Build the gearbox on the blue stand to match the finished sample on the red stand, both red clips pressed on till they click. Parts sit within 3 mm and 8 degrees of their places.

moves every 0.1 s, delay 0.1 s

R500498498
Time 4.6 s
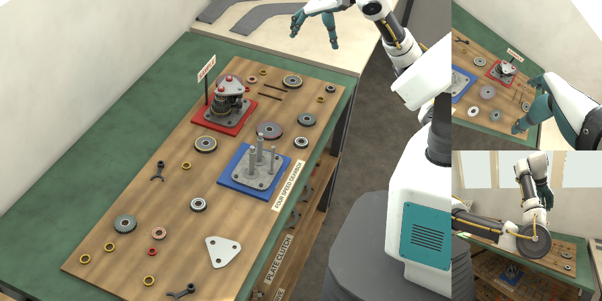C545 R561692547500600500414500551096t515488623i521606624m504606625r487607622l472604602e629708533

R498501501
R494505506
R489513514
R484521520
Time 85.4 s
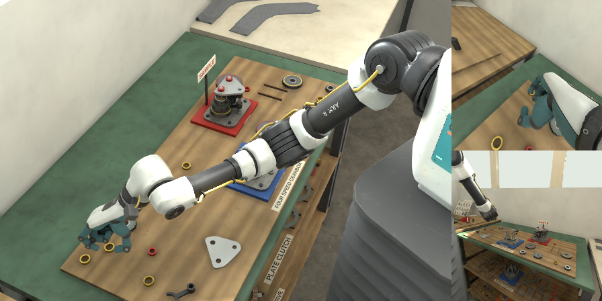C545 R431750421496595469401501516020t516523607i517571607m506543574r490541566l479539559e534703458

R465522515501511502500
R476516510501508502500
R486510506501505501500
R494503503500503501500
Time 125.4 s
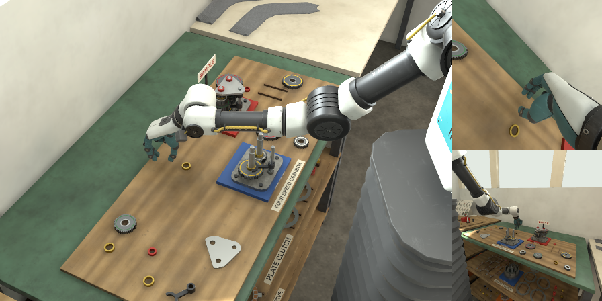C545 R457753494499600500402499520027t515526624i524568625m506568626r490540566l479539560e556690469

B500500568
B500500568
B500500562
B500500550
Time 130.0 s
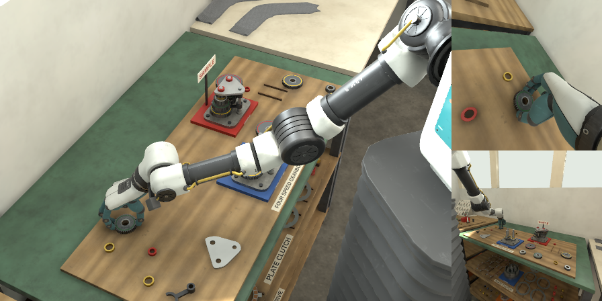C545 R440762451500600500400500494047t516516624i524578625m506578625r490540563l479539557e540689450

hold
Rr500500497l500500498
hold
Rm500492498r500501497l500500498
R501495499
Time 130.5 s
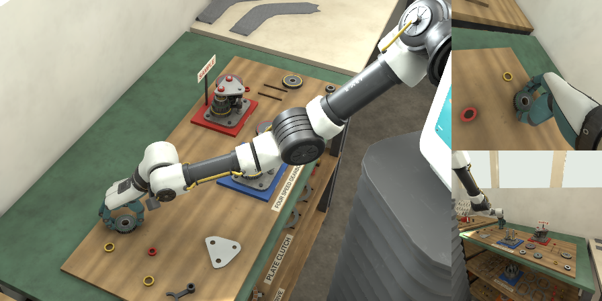C545 R440762451500600500400500494047t515516624i524577625m506578625r490540559l479540553e540688450

R501491499
R501485499t501516497r500501498l500501499
R503481499
R510476497500495500500
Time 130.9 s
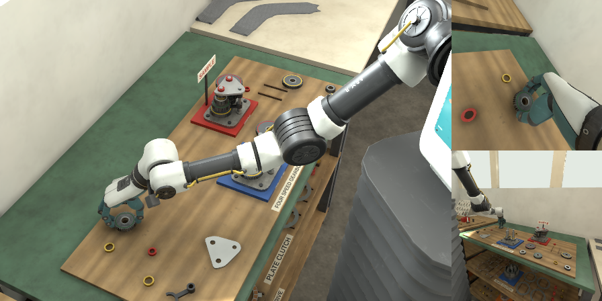C545 R440757451500600500400500494047t515516624i524577625m506578625r490542556l479541552e542690451

R518474494500490500500r499502499l500501499
R528475491500484500500
R536478488499479500500
R541480486499476500500
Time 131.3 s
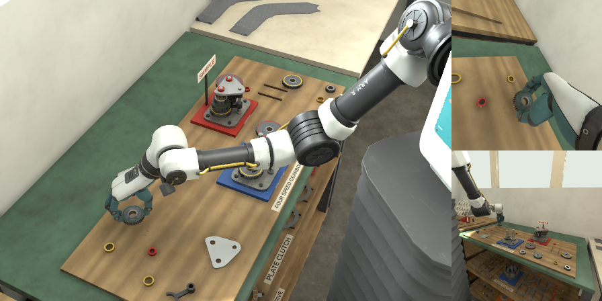C545 R450748448499600500403499474047t515516624i524577625m506578625r490543556l478542551e553697458

R541483486499476500500
R535488488500479500500
R527491491500484500500
R515494494499491499500
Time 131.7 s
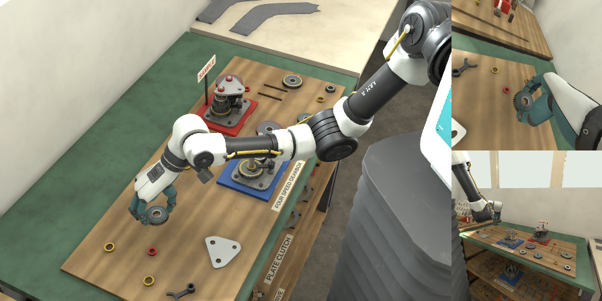C545 R464743444498600500415499448047t515516624i524577625m506578625r490543556l478542551e563701465

hold
hold
hold
R501498499
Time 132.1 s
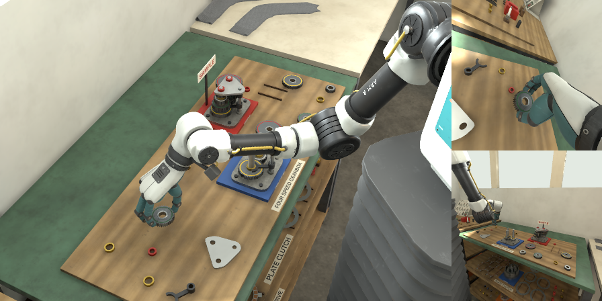C545 R465743443499600499416499445047t515516624i524577625m506578625r490543556l478542551e563701466

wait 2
B500500493
B500500479
B500500464
B500500450
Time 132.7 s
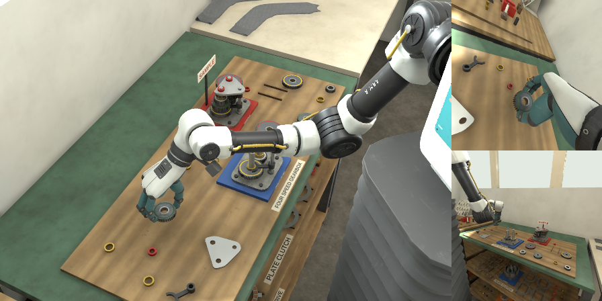C545 R467743450500600499413499450047t515516624i524577625m506578625r490543556l478542551e567701468

B500500439
B500500431
B500500426
B500500425
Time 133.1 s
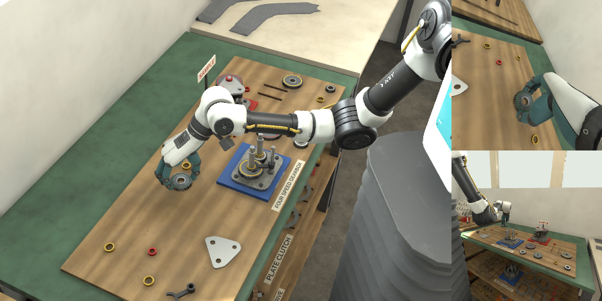C545 R478743477499600499405499467047t515516624i524577625m506578625r490543556l478542551e579701475

B500500427
B500500431
B500500440
B500500452
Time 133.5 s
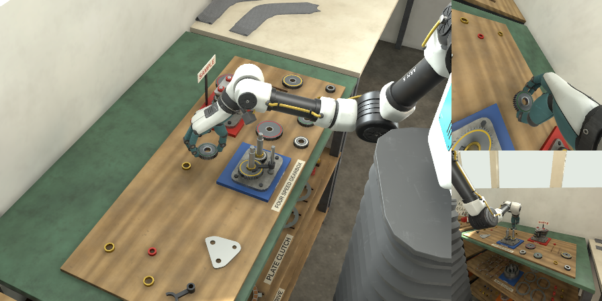C545 R494743502499600499401499487047t515516624i524577625m506578625r490543556l478542551e593701480

R500498499501500500500 B500500466
R500498499 B500500480
hold
hold
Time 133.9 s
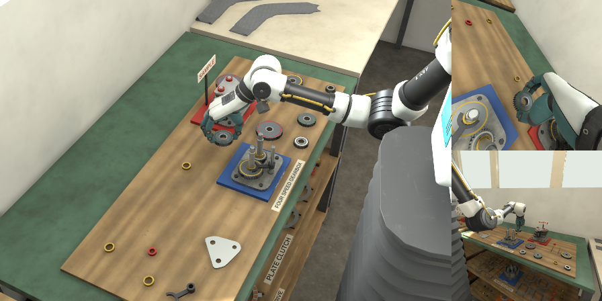C545 R501743509499600500400499493047t515516624i524577625m506578625r490543556l478542551e598701481

hold
hold
hold
R504492495500497500500
R508485491500494500500
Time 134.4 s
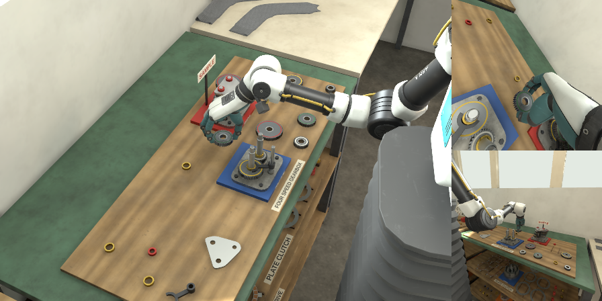C545 R501743509499600500400499492047t515516624i524577625m506578625r490543556l478542551e598701481

R514476486500489500500
R520469481500485500500
R526465474500480500500
R530467469500477500500
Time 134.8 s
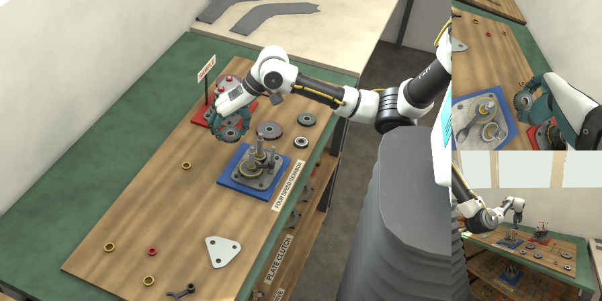C545 R508732502499600500404499473047t515516624i524577625m506578625r490543556l478542551e605701485

R529480470500477500500
R525495474499481499500
R517505482499487499500
R510507489499491499500
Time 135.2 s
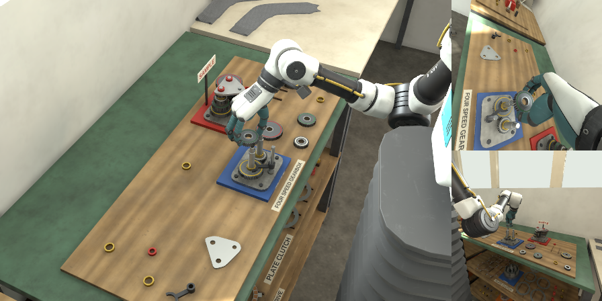C545 R518728492499600500414499448047t515516624i524577625m506578625r490543556l478542551e612701487

R504504494
hold
hold
R500498499
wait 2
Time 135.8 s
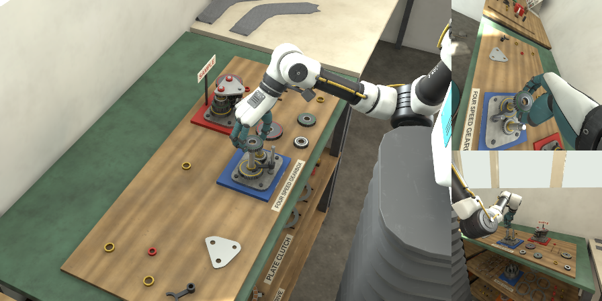C545 R519730490500600499416499445047t515516624i524577625m506578625r490543556l478542551e613701487

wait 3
R500499499
hold
hold
R500498499
hold
hold
R500503499
R500509499
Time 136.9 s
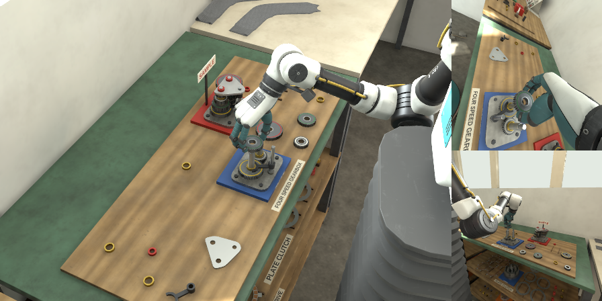C545 R519730490500600499416499445047t515516624i524577625m506578625r490543556l478542551e613701486

R500512498m501492499
R500512499
R500512499501500501500
R500514499
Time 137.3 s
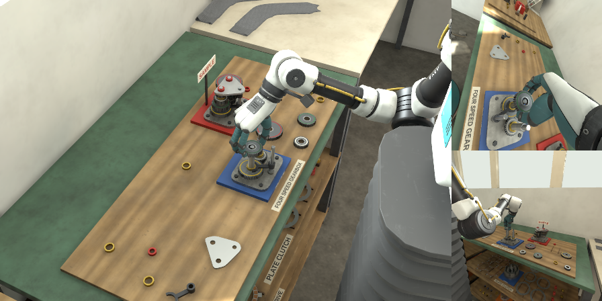C545 R519736490500600499416499445047t515516624i524577625m507578626r490543556l478542551e613702484

R500523498
R500531499
R500525499
R500513499
